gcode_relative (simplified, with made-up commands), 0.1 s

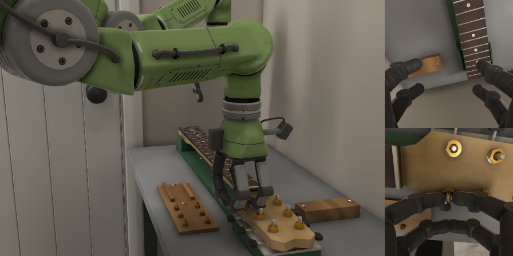R 389 -47 915, 0 0 -100, 16 -99 0, 7, tips 18 -12 131, 18 11 131, -18 6 129, -18 -5 129. L 482 413 1015, 0 0 -100, -97 26 0, 66, tips 19 41 146, 18 -41 146, -18 -41 146, -18 41 146. Base. Camera 159 -706 1222, 22 94 -24, 97 -23 0

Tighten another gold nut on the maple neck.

T1 G91 G1 X0.0 Y0.7 Z-0.1 A0.0 B-0.1 C-2.0 S0.0
T1 M100 (thumb) 0.0 1.0 -0.9
T1 M100 (index) 0.0 -0.5 -1.0
T1 M100 (ring) 0.0 1.2 -1.2
T2 G91 G1 X0.0 Y0.0 Z0.0 A0.0 B0.0 C0.0 S66.5
